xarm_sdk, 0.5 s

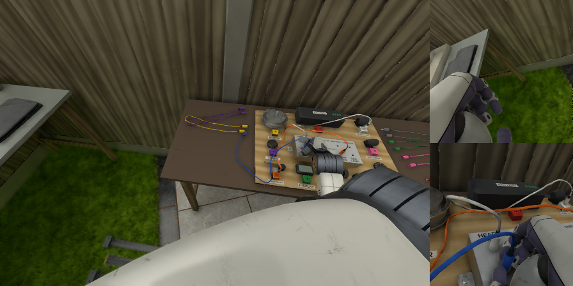R 347 -548 856, 46 -2 -89, 36 -91 21, 1, tips 18 35 106, 19 59 108, 6 43 72, -10 41 64, -22 40 58. L 390 469 1136, 0 0 -100, -100 1 0, 10, tips 17 -29 107, 18 -65 108, 6 -43 74, -10 -40 66, -21 -40 59. Base. Head -22 55. Camera 117 -27 1475, 53 -22 -82, -38 -93 0
right.set_servo_cartesian([347.5, -547.7, 855.8, 166.9, -24.0, 26.8])
right.set_gripper_position(12)
right.move_thumb(17.8, 34.5, 106.4)
right.move_index(18.6, 58.6, 107.9)
right.move_middle(6.5, 43.1, 71.8)
right.move_ring(-9.8, 40.8, 64.4)
right.move_little(-21.7, 39.6, 57.8)
left.set_servo_cartesian([390.3, 468.9, 1136.2, -179.8, 0.1, -90.4])
left.set_gripper_position(87)
left.move_thumb(17.4, -29.0, 106.6)
left.move_index(17.9, -64.7, 107.8)
left.move_middle(6.2, -43.1, 74.4)
left.move_ring(-9.7, -40.1, 65.9)
left.move_little(-21.5, -39.5, 59.4)
base.move(0.0, 0.0, 0.0)
head.move(-22.2, 54.9)

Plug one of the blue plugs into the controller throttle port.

right.set_servo_cartesian([347.4, -547.1, 856.2, 168.8, -24.2, 26.1])
right.set_gripper_position(2)
right.move_thumb(17.1, 34.7, 106.5)
right.move_index(18.7, 57.3, 107.4)
right.move_middle(6.5, 43.2, 71.3)
right.move_ring(-9.9, 40.8, 64.7)
right.move_little(-21.2, 39.7, 57.1)
left.set_servo_cartesian([390.3, 469.0, 1136.5, -179.8, 0.1, -90.4])
left.set_gripper_position(89)
left.move_thumb(17.2, -28.9, 106.6)
left.move_index(17.4, -64.5, 107.9)
left.move_middle(6.1, -43.2, 74.1)
left.move_ring(-9.6, -40.2, 66.3)
left.move_little(-21.3, -39.6, 59.5)
base.move(0.0, 0.1, 0.0)
